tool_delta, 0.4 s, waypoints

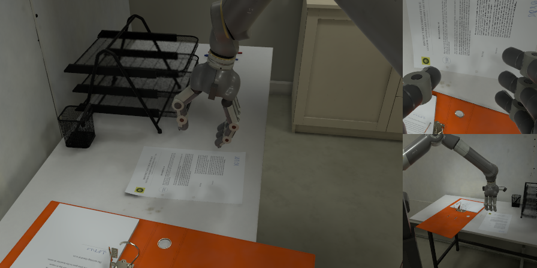R -4 587 873, -22 97 3, 97 22 -13, 69, tips 0 -47 176, 30 45 178, 0 45 178, -30 45 178. Camera 752, -1 57 82, 100 1 0

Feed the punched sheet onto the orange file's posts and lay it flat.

R500519586500500500501t500500500i500500500m500500500r500500500
